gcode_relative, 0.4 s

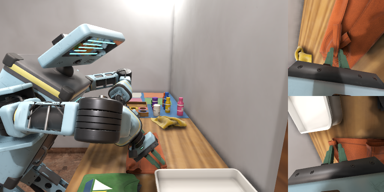R 541 -139 31, 68 -1 -74, -74 1 -68, 15. L 469 133 40, 62 0 -78, -77 -21 -61, 16. Base. Camera 448 -821 455, 4 98 -22, 100 -3 2

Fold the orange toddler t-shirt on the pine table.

T1 G91 G1 X-5.9 Y0.2 Z1.9 A0.0 B0.0 C0.0 S21.7
T2 G91 G1 X-5.1 Y-0.3 Z1.9 A0.0 B0.0 C0.0 S24.4
